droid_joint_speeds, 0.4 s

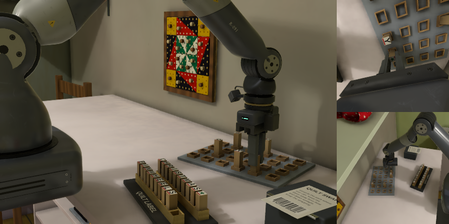R joints 10 60 73 0 47 65, 579 -91 45, 0 0 -100, 96 26 0, 15. Torso joints 580. Base. Camera -77 -730 351, 53 82 -21, 84 -54 1

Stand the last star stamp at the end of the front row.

[0.00, -0.15, 0.02, 0.00, 0.14, 0.00, 1.00, 0.000, 0.000, 0.000, 0.000]
